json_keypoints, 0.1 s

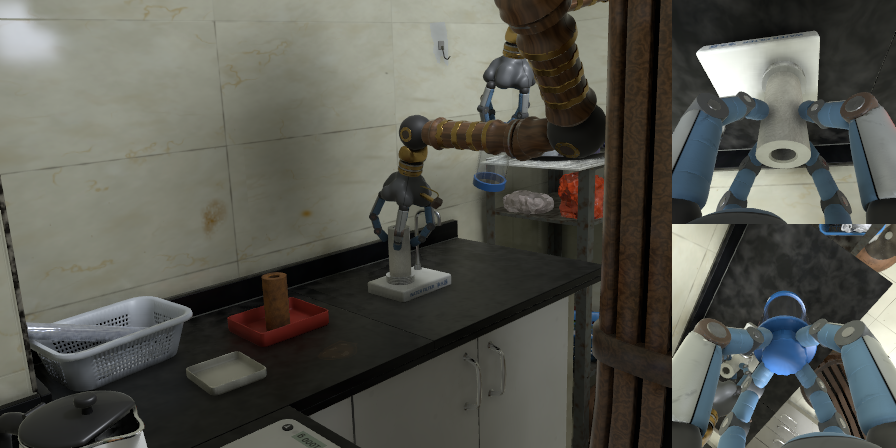R 598 -311 411, 30 -4 -95, -95 8 -30, 44, tips 0 -31 178, 32 0 178, 0 32 178, -31 0 178. L 671 -20 148, 28 1 -96, -69 69 -20, 54, tips 0 36 179, 37 0 178, 0 -37 178, -36 0 178. Camera -609 978 551, 83 -52 -22, -54 -84 -6
{"right": {"points": [561.4, -306.4, 525.6, 627.9, -313.9, 421.0, 567.3, -308.9, 401.6], "thumb": [0.0, -31.5, 177.8], "index": [32.1, 0.1, 178.1], "middle": [-0.1, 31.9, 177.7], "ring": [-31.2, 0.2, 177.6]}, "left": {"points": [637.0, -20.7, 263.5, 645.1, 5.7, 141.0, 696.2, -45.4, 155.6], "thumb": [0.0, 36.1, 178.6], "index": [37.0, 0.2, 178.0], "middle": [0.1, -37.2, 178.1], "ring": [-36.4, 0.1, 177.9]}}

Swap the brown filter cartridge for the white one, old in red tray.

{"right": {"points": [561.3, -306.4, 526.0, 621.0, -313.3, 419.2, 574.3, -309.5, 404.2], "thumb": [0.0, -12.7, 168.6], "index": [-0.8, 3.0, 159.6], "middle": [1.3, 1.9, 161.7], "ring": [-1.0, 1.1, 161.4]}, "left": {"points": [637.0, -20.1, 262.0, 643.9, 7.2, 139.2, 697.1, -45.9, 154.4], "thumb": [0.0, 38.0, 178.6], "index": [38.9, 0.3, 178.0], "middle": [0.1, -39.1, 178.1], "ring": [-37.8, 0.1, 177.9]}}
